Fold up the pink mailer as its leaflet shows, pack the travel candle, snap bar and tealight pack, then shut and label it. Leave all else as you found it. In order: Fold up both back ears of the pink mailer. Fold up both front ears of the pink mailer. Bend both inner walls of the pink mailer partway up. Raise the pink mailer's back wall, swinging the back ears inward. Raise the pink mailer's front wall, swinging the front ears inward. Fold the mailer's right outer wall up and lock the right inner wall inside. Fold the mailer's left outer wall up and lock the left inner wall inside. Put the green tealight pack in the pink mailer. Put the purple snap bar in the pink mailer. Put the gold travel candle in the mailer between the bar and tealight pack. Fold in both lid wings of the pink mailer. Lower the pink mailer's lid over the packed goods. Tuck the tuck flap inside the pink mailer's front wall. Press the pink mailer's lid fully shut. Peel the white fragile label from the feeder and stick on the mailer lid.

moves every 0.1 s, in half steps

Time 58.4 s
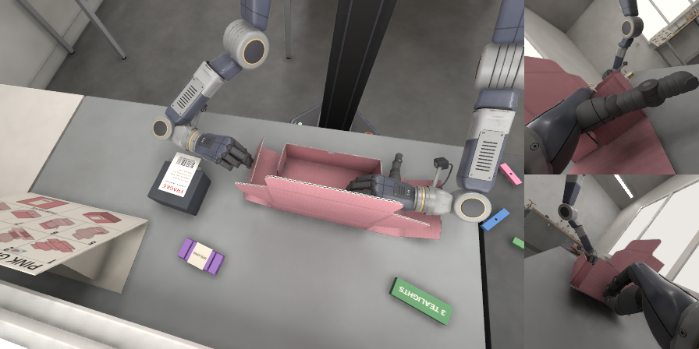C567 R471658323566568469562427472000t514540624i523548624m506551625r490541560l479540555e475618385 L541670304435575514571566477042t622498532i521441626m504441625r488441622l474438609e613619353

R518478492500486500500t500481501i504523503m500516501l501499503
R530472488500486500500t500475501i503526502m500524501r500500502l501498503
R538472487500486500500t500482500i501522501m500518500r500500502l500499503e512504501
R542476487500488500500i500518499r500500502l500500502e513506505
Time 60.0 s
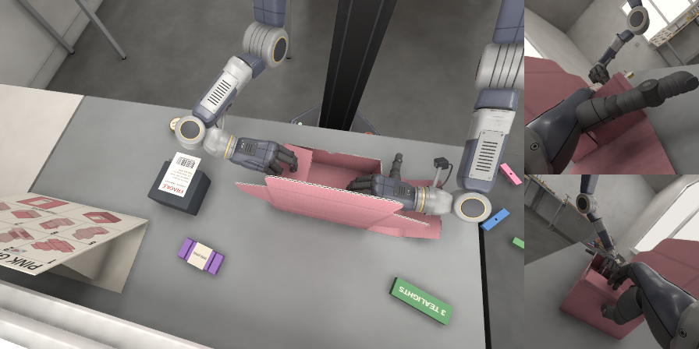C567 R494653316549586486583449478038t515523624i523577625m506574625r490540561l479540555e487622388 L541670304435575514571566477042t622498532i521441626m504441625r488441622l474438609e613619352

R497528499t500499500m500499500
R497518499t500498500i500502500r499501500l500500501
Rt500498500m500500501r499500502
Rt500498500l501500502
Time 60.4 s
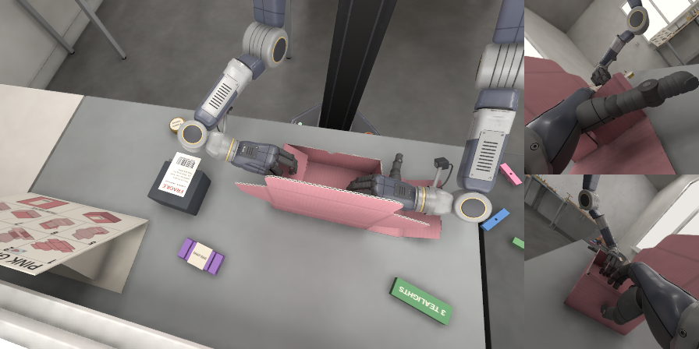C567 R494656316549586487584449478040t515521624i523579625m506574625r490541561l478540555e486622387 L541670304435575514571566478042t622498532i521441626m504441625r488441622l474438609e613619353

Rt500495500i500498500m500504500r500500502l500500502
Rm500504500r500500502
Rt500504500i500495500m499500500r500499504l500499503
R497508499t500505500i500499500m500500501
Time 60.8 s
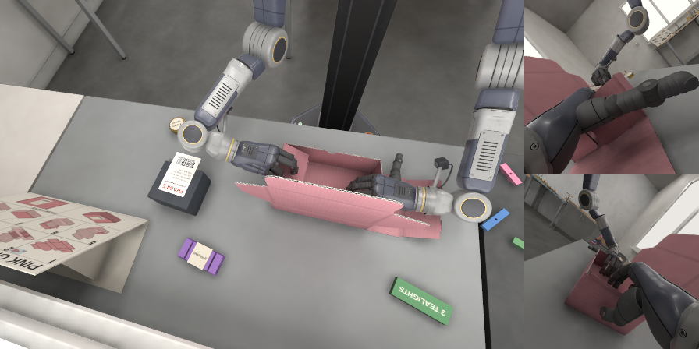C567 R494656316549586487584449478045t515518624i523577625m506577625r490541564l478540558e486622387 L541670304435575514571566478042t622498532i521441626m504441625r488441622l474438609e613619353

R496512500i500501500
R496514500499500498500t500503500m500501500
R497518499500500500500t500503500
R497530499503500505500
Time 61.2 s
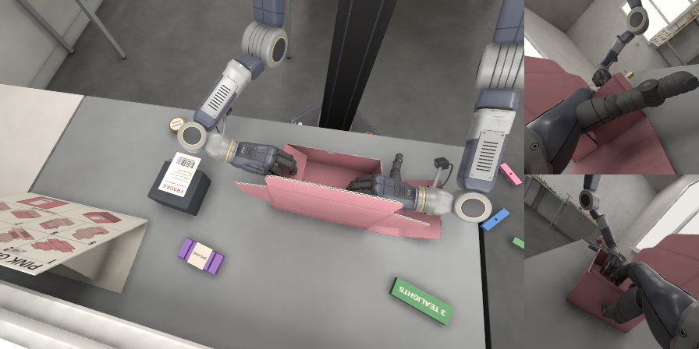C567 R493657316549586486583449479040t515524624i523579625m506578625r490540566l478539559e486622387 L541670304435575514571566478042t622498532i521441626m504441625r488441622l474438609e613619352

R499542498506502513500t500500501
R504544498511502524500t500505499i500496500m500496499r500499500l501500499 L495528513511502504500
R505544497516502530500r501499500l501500498
R508544498519500531500t500505499i500495500m500495500r501498500
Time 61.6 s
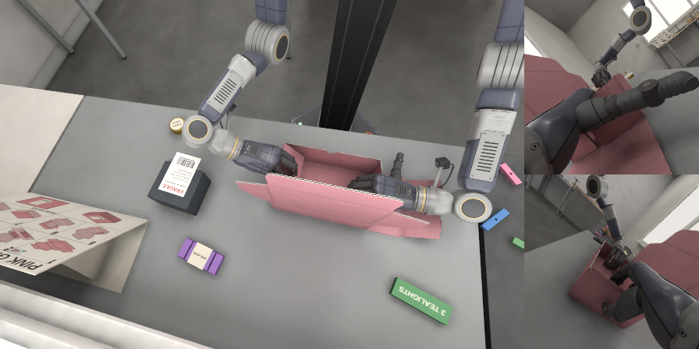C567 R493659316535593485590463478034t515528624i524577625m506576625r490543561l479539558e488623389 L541670305435574516571567478042t622498532i521441626m504441625r488441622l474438609e613618351

R508542498520500528500
R508540498521502526500t500502500i500497500m500497500
R506540499519502522500t500503499i500497499m500497499l500501499
R503538501515500513500t500505499i500497499m500497499r500499506
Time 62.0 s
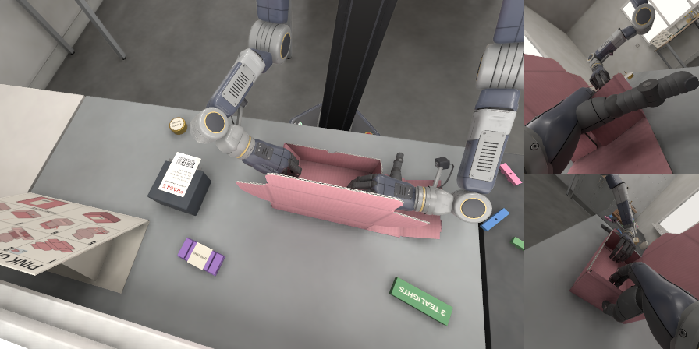C567 R494660316515598490595483475029t515529623i524573625m506572625r490541556l479539557e489623391 L541670305435574515571567478042t622498532i521441626m504441625r488441622l474438609e613619352

Rt500506499i500497500m500497500r500500506
Rt500507499i500497500m500497500r500500505
Rt501509498i500497500m500497499l500500499
R501532502t501511498i499496500m500496499
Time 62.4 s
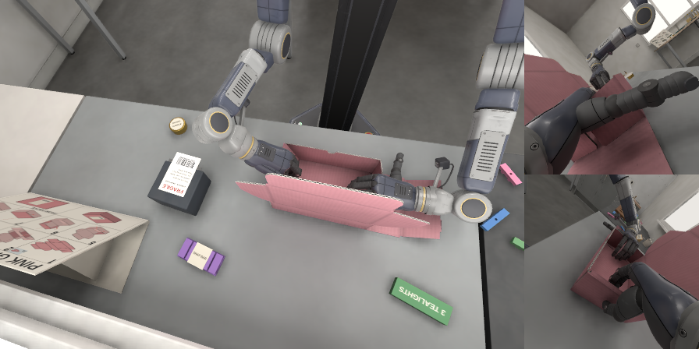C567 R494660316512599492596486475025t515530623i524570625m506569624r490542556l478540556e489623391 L541670305435574515571567478042t622498532i521441626m504441625r488441622l474438609e613619352

Rt501512497i499496499m500496499r500499504
R501520502508500494500t501513497l501500499
R499502503507500490500t502514496i500498499m500498499
R498496501506500489500t502514496i500498499m500498499r500499502
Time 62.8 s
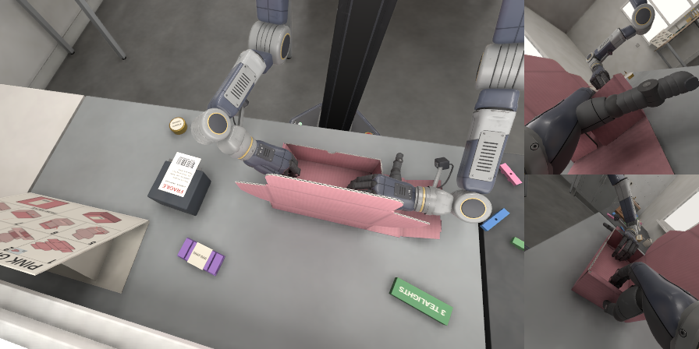C567 R493660316514599493596485475021t514531623i523567624m506566623r490542559l479540555e489623390 L541670304435574515571567478042t622498532i521441626m504441625r488441622l474438609e613619352

R496496502504500489500t502517495i500495499m500495499l500501499
R495496503t503519494
R495498503501500493500t503519494i500495500m500495499r500500499
R496498500499500489500t503519493i500495499m500495498l500500499
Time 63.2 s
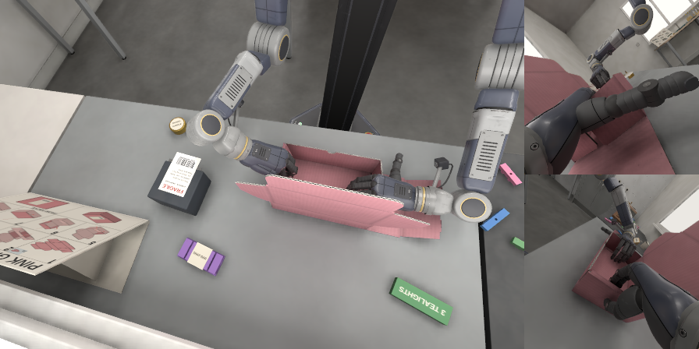C567 R492659316519598494595480475014t514535623i523563624m506563623r490542560l478541554e488623389 L541670304435574514571567478042t622498532i521441626m504441625r488441622l474438609e613619353

R496500500498500486500t504520493i499494499m500494498
R497500499496500482500t504521492i499494498m499494498
R498500501496502482500t504521491i499494498m499494498r500500499
R498500501498502486500t504523491i499493498m500493498l501501499 L497528512
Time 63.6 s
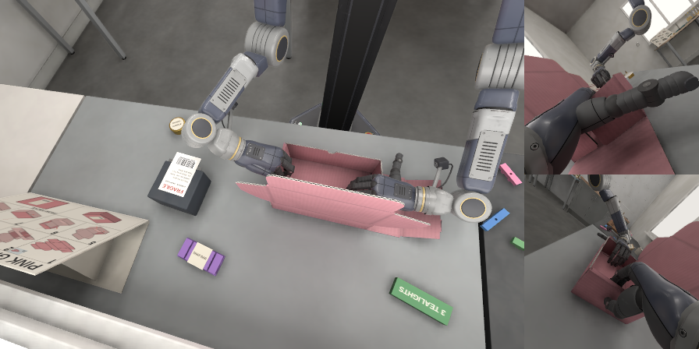C567 R492659317530595491592469476009t515537623i523561624m506561623r490543559l478541554e488623389 L541670304435574514571567478042t622498532i521441626m504441625r488441622l474438609e613619353

Rt504524490i499493498m500492497r500500498
Rt504525490i499492498m500491497
Rt504526489i499490497m499490496l500500499
Rt504528488m499490496
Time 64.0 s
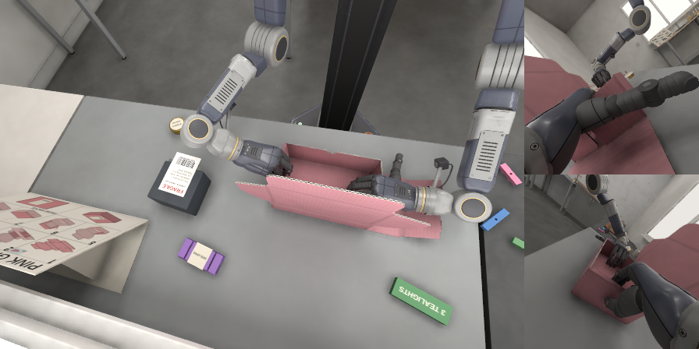C567 R492658317532594490591466476006t514538623i522559624m506559623r490543559l479541552e487623389 L541670304435574514571567478042t622498532i521441626m504441625r488441622l474438609e613619353

Rt505529486i499490496m499489495r500500498
Rt505530485i499490496l500500499
R504502498503500505500t505531485m500489495
R505502497506500513500
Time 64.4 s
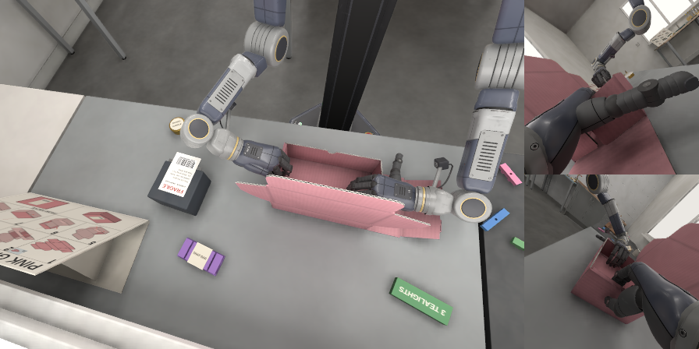C567 R492659317531595491592468476005t514539623i523558624m506558623r490543558l478541551e487623389 L541670304435574514571567478042t622498532i521441626m504441625r488441622l474438609e613619353

R507502497505500515500r500500498
R507502497505500515500
R505502497504500505500
R502500499500500491500
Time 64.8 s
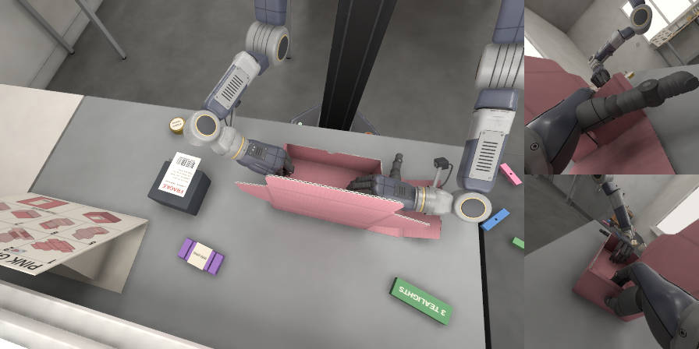C567 R492659317522597493594477475004t515539623i523558624m506558623r490543556l478541551e488623389 L541670304435574514571567478042t622498532i521441626m504441625r488441622l474438609e613619353

R500500500497500484500
R502500499497500484500
R502500499499500487500
hold
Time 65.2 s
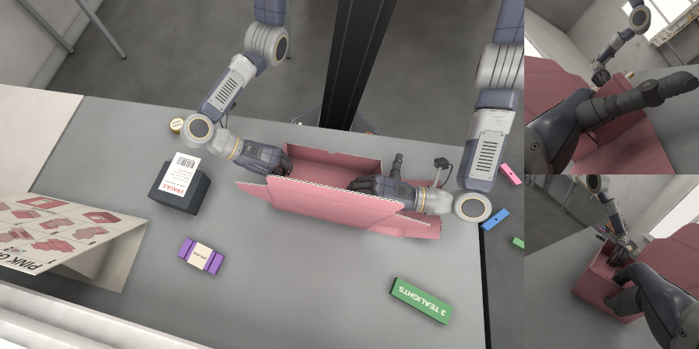C567 R492658317532594491591467476005t514539624i523558624m506558624r490544557l478541551e487623389 L541670304435574514571567478042t622498532i521441626m504441625r488441622l474438609e613619353

hold
R505504497504500509500
R507506497507500519500
R507508497507500519500
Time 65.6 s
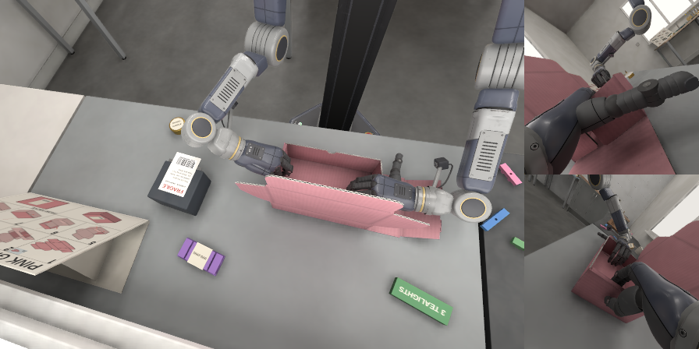C567 R492659317526596492593473475004t515539623i523559624m506559624r490543555l478541551e488623389 L541670304435575514571567478042t622498532i521441626m504441625r488441622l474438609e613619353

R507508497505500515500
R507508497506500513500
R507512497505500511500
R505518497
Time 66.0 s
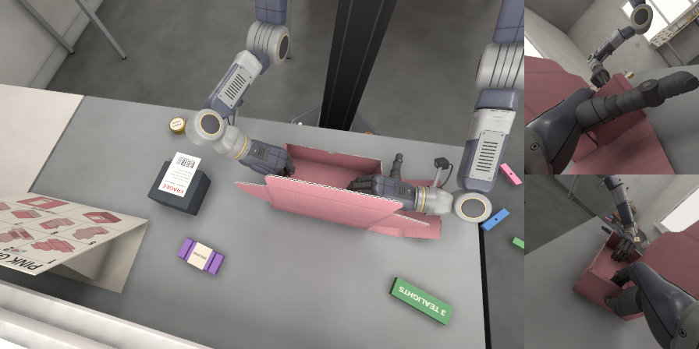C567 R492659317516598494595483475004t515539623i523558624m506558623r490543555l478541551e488623390 L541670304435575514571567478042t622498532i521441626m504441625r488441622l474438609e613619352

R505526497503500503500
R505530497
R505536497506500504500
R507540497
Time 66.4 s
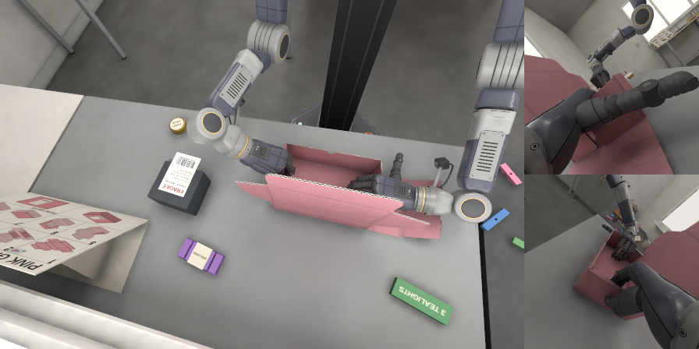C567 R492659316515599493595484475004t515539623i523558623m506558623r490544555l478541551e488623390 L541670304435574515571567478042t622498532i521441626m504441625r488441622l474438609e613618352

R508544498
R508544498507500501500
hold
hold
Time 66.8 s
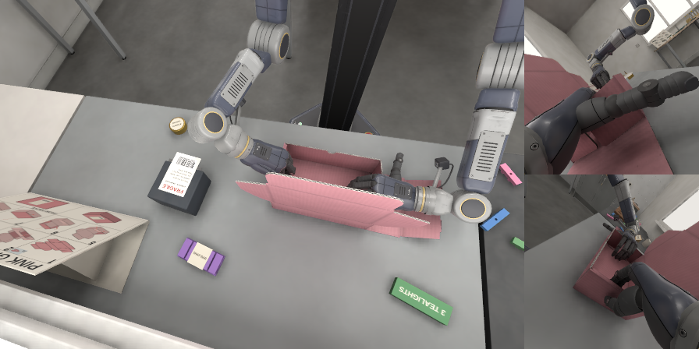C567 R492660316514599493596485475004t515540623i523558623m506558623r490544555l478541551e489623390 L541670305435574515571567478042t622498532i521441626m504441625r488441622l474438609e613618351

hold
R506536499t502516494i499495498m499495498 L491520504496500506500
R504528500t501500500i500500501m500499500 L484512503487500506500
R504520500506500499500t500499500i500501500m500501500 L469510510496500500500
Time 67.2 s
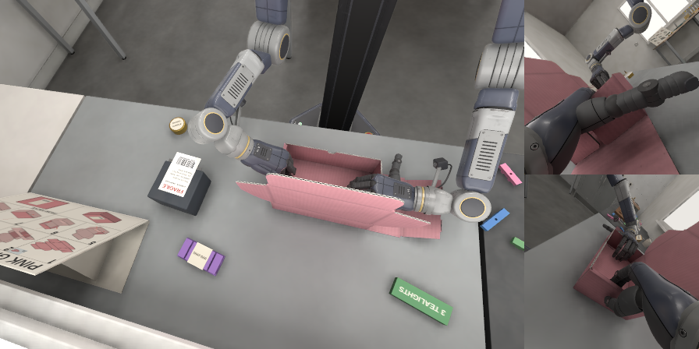C567 R492660316514599494596485475005t515538623i523559624m506559623r490544555l478541551e489623390 L540669304434575511571566475042t622498532i521441626m504441625r488441622l474438609e613619353

R503512501t500498500i500503500m500503500 L462502518508500494500
R501502502505500497500t500498500i500504500m500504500 L477470517508500490500
R499488503t500490500i500509501m500509501r500499502l500499502 L501434511504498485500e523504527
R502468504503502503500t500479500i501518502m500517502r500498507l501497503 L516416501500498485500e529498520
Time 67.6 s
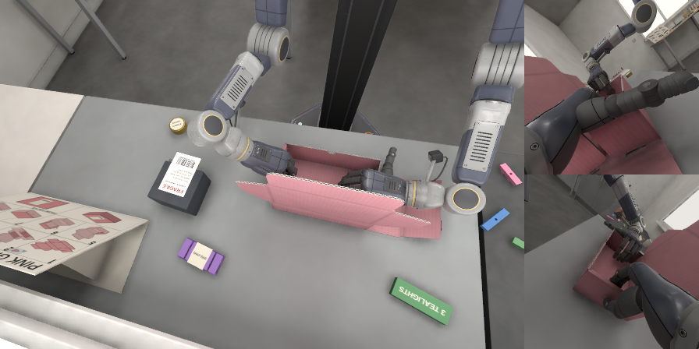C567 R492659316515599496596484475016t515533624i523564624m506564624r490543556l478541552e489623390 L536663306442580514577560477042t622498532i521441626m504441625r488441622l474438609e615621357

R505446502502502508500t500474500i501524501m500522502r500498504l501499505 L522414501498500486500e525496506
R507436501502500508500t500482500i501517500m500516501r500498506l500499503 L523416498498500486500e522492496
R506438499503500507500i500507500r500499505l500500502 L522424496498500486500
R504462500503500505500l500500502 L514456498
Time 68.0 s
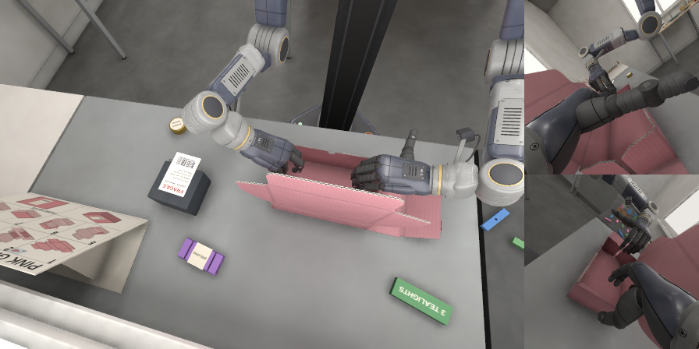C567 R493646316509600497596490474062t515509624i524586625m506585626r490540563l478539556e488622387 L541645305451587512583550477042t622498532i521441626m504441625r488441622l474438609e620619357

L504488500499500498500
R499500503r500500501l500500502
hold
Rl500500502 L499500503500500500500
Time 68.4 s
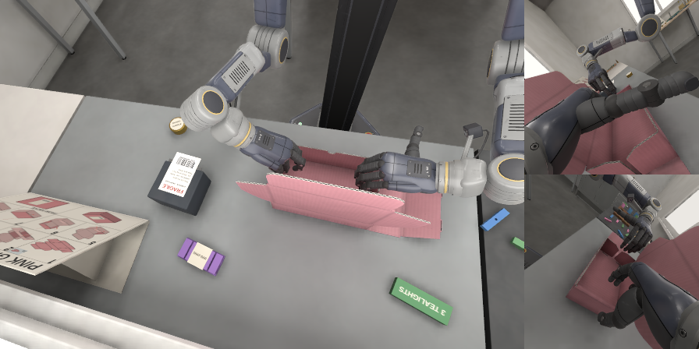C567 R493644316508600497596491474063t515508624i524586626m506585625r490540566l478539558e488622387 L542643305452587512584549476042t622498532i521441626m504441625r488441622l474438609e620619357

Rl501500501
R499502503
R498502505
hold
hold
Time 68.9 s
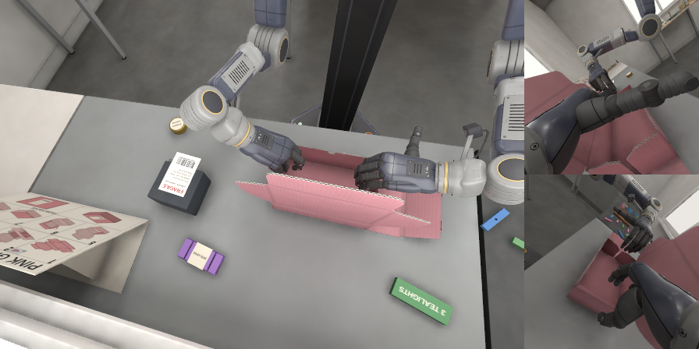C567 R493645317508600497596491474063t515508624i524586626m506585625r490540566l479539559e488622387 L542643305452587512584549477042t622498532i521441626m504441625r488441622l474438609e620619357

hold
R540502490502522504500 L528502494499494498500t490511533i502505500m502505500r502521474l506522482
R577506480504544509500 L558502486501486497500t469517561r502520446l506526457
R583516479503546512500 L569502483502484499500t440516573i502506500m502505500r502511451l509513454
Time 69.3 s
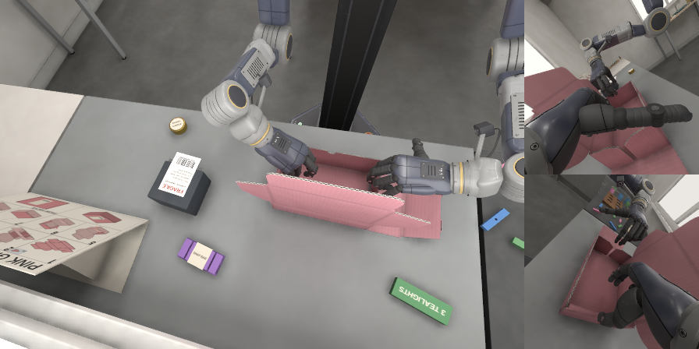C567 R503646313504600499589496455063t515508624i524586626m506585625r490540566l479539559e492624390 L550644302453588509586548482051t603512580i523446626m506446626r490463580l480464576e621620360

R568530484502538508500 L568502484504484498500t415504557i501505500m500505500r500497474
R540558490502522504500 L565504483503484497500t424493532
R514578496500508500500 L563504484502484495500e517498517
R500582500 L563504484503484497500e517498514
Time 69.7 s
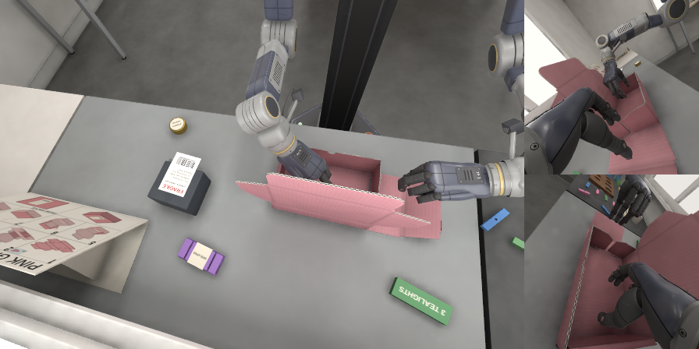C567 R510659311501600500582499443063t515508624i524586626m506585625r490540566l479539559e495626397 L564645298453588505588547494044t517509624i524450626m506450626r490460566l478461559e624620364

R499574503 L563502484501484497500t495494501e514498511
R499560503498500501500 L566502485501484497500e513498509
R499544503 L560502487501486497500t500496500e514496507
R498530505 L536500492501490497500t500497500
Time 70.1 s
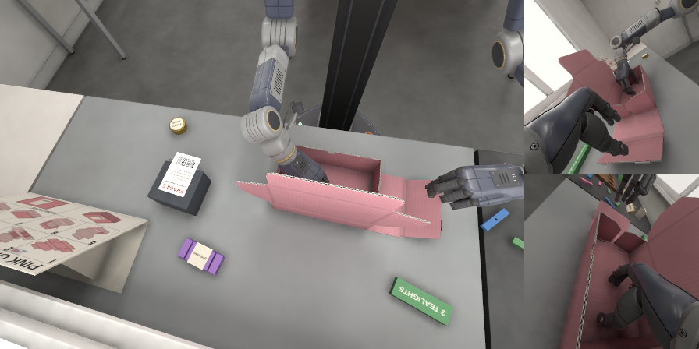C567 R510668311500600498582498443064t516506624i524585626m506584625r490540566l479539559e496626399 L578645295454589501589546505038t515503625i524450626m506450626r490460566l478461559e627620366

Rt499503501 Lt500497500
Rm500502500 Lt500497500
Rt499504501 L497502497
Lt500498500
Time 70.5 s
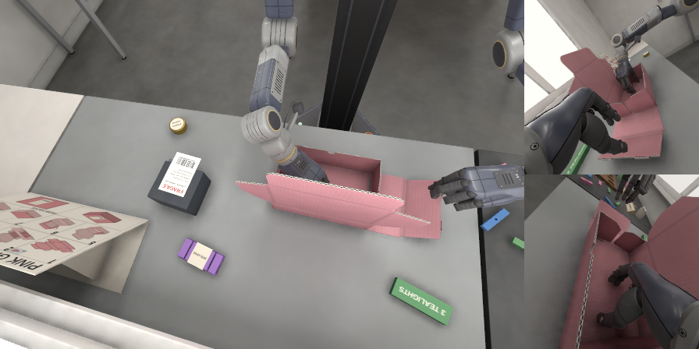C567 R510668311500600499582499443064t516506624i524585625m506585625r490540566l479539559e496626398 L578645294455589501589545505034t515499625i524450626m506450626r490460566l478461559e627620366

Rt498504501m500502501 Lt500497500
Rt498505501i500501500
Lt500497500
Rt497505500 Lt500496500
Rt499505500i499498500m500498500 Lt500496500
Rt499510500i499495500m500495500r500500498l500500498 Lt500493500
Rt499514499i499493500m500493499r500500497 Lt500489500
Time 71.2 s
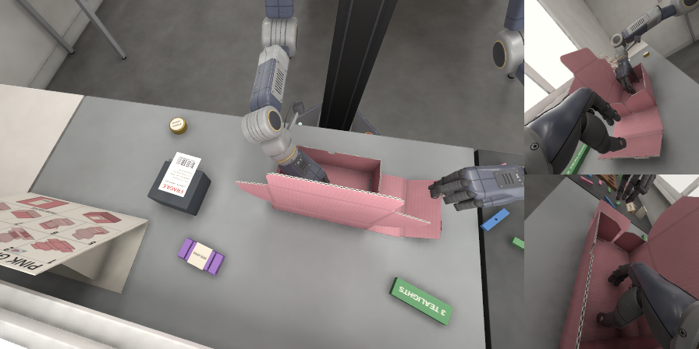C567 R510668311500600499582499443064t516506625i524585625m506585625r490540565l479539559e496626398 L578645294455589501589545505027t515492625i524450626m506450626r490460566l478461559e627620366

Rt499513500i499494500m500495500l501500497 Lt500486500
Rt499512500i499495500r500500497 Lt500487500
Rt499509500i500497500m500502500r500500497l501500498 Lt500488500
Rt499507500m500503500l500500498 Lt499490500
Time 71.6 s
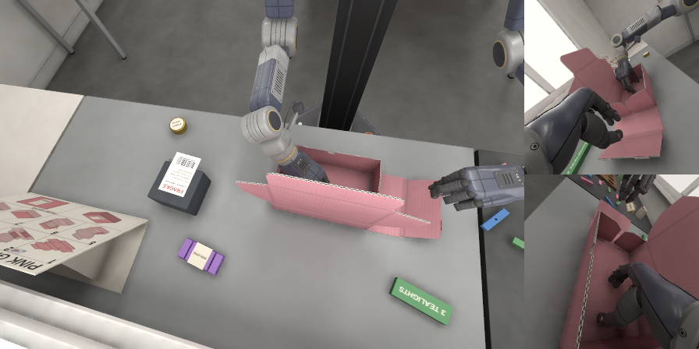C567 R510668311500600499582499442061t516506624i524585625m506580625r491540561l480539556e496626398 L578645294455589501589545505011t516476625i524450626m506450626r490460566l478461559e627620366

Rt499506500i500498500m500504500r499501498 Lt499490500
Rt499505500l499501499 L520506495500498509500t500491500
Rt499504500i499499500r500501501l500501501 L556516487499494521500t500491500
Rr500500502l500500502 L576524482497490528500t500492500
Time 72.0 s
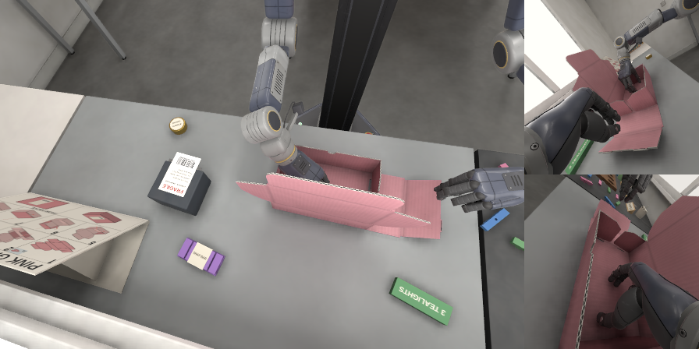C567 R510668311500600499582499442063t516506624i524586625m506583624r490541560l478540554e496626398 L584647293448586499585552507000t515465625i524450626m506450626r490460566l478461559e628619366

R499530507t499503501m500502501r500500503 L576532482497490528500t500492499
Rl500500502 L556546487498492523500t500494498i499502499m500502499
Rr500500502 L530564493498496519500t501489496i498505498m500505497r500500498l500500499
Rt499503500l501500502 L510576498500498513500t501488495i498506497r500500497l501500497
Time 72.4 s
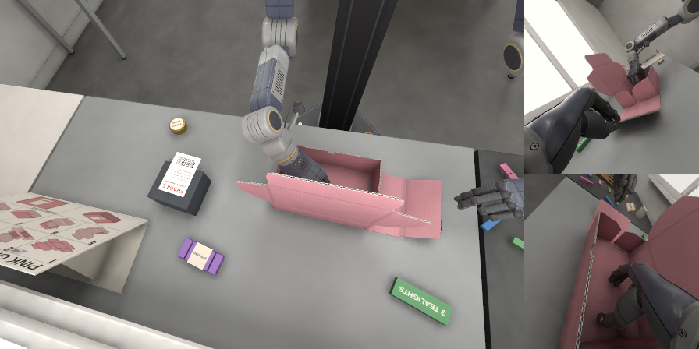C567 R511668310500600499582499443063t516505624i524585625m506582625r490541563l478540557e496626398 L596656290433574494573567510000t515459624i523450625m506450625r490460566l478461559e630617362

L498580501501500511500t501493497i499503498m500503498r500500497l501499497
Rr500500501 L485564505499500507500t501497499i500501499m500501499r500500497
Ri500500501 L467536509499500503500r500500497l500500498
Rm500503501 L457508511t500497499l500500498
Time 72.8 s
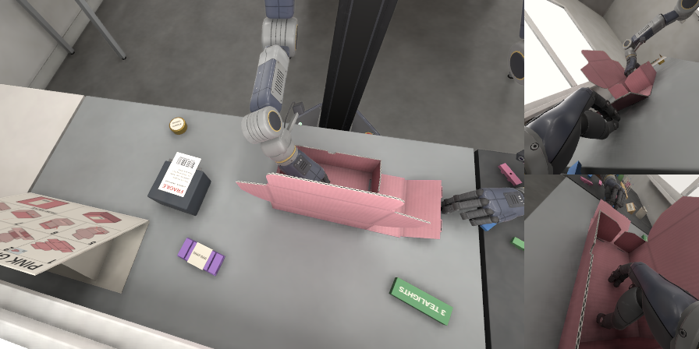C567 R511668310500600498582499443063t516505624i524585625m506582625r490541564l479540558e496626398 L593669291428569493568572510000t515457623i524449625m507449625r490460562l479460556e628615354

L455492512501504497500t501494498i498505499m499505498r500499498e492520535
L459488510t502481492i497511496m499511495
L462496509500504500500t501487495i498508497m499507497r500499497l500499498
R497530508 L464508508500506500500t500497498i499502499m499501499
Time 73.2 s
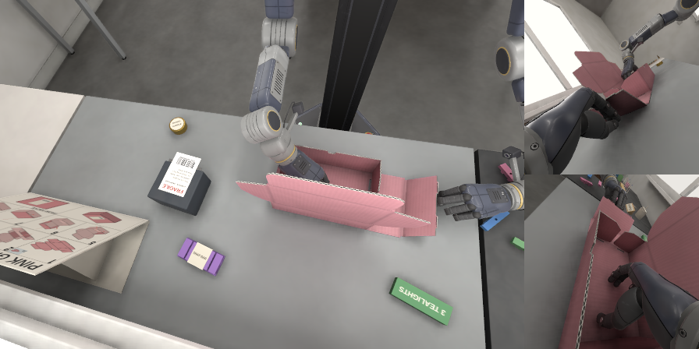C567 R510668310501600498582498443063t516505624i524585625m506583625r490541564l479540558e496626398 L584667294429570495569572508000t516457624i524451625m507451625r490459559l478460554e626619360

L466512507t500499499i499500500m498499500l500499498
L468508506501504502500r500499500l501500500
L468504506500506500500t501499499r500500501l501500501
L474496506500508500500t502488495i498507497m500506497r500500502l501501502
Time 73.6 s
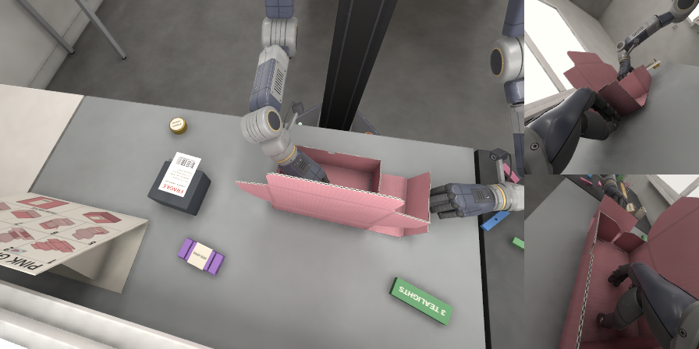C567 R510668310501600498582498443063t516505624i524585625m506583625r490541564l479540558e496626398 L578669295428569498569572505000t515457623i524449626m505450625r490458558l479459553e623619360

L479482503500510500500t503477489i497513494m499512494r500500501l500500501
L482468499501514502500t504474487i496513493m499511493r500499498l500499498
L480464500501518506500t502483492i497507497m498505497l500499498
L482470499501516506500t500492496i499502499m497500499r500499497l500499498
